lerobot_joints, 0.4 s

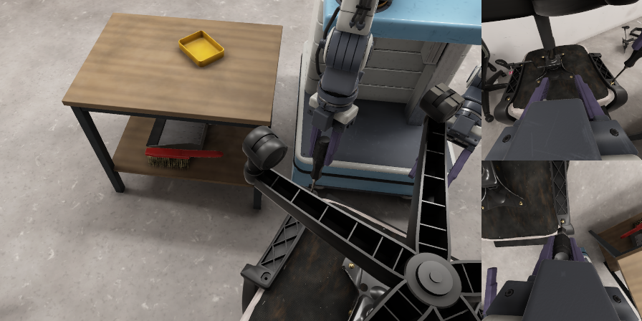R joints 11 31 126 3 16 22, 653 -254 662, 13 -1 -99, -57 -82 -7, 27. L joints -29 58 141 0 -84 0, 679 -38 650, 79 -45 -42, -49 -87 0, 50. Torso joints 494. Camera 1136 -346 1288, -58 -9 -81, -14 99 -1
{"right_j1.pos": 10.9, "right_j2.pos": 31.2, "right_j3.pos": 125.7, "right_j4.pos": 2.8, "right_j5.pos": 15.5, "right_j6.pos": 21.6, "right_grip.pos": 34, "left_j1.pos": -29.2, "left_j2.pos": 58.0, "left_j3.pos": 141.1, "left_j4.pos": -0.2, "left_j5.pos": -84.5, "left_j6.pos": -0.1, "left_grip.pos": 63, "t1.pos": 494.2}

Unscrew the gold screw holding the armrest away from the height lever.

{"right_j1.pos": 10.7, "right_j2.pos": 31.8, "right_j3.pos": 125.8, "right_j4.pos": 0.9, "right_j5.pos": 15.0, "right_j6.pos": 23.4, "right_grip.pos": 0, "left_j1.pos": -29.2, "left_j2.pos": 57.9, "left_j3.pos": 141.0, "left_j4.pos": -0.2, "left_j5.pos": -84.4, "left_j6.pos": -0.1, "left_grip.pos": 63, "t1.pos": 494.0}
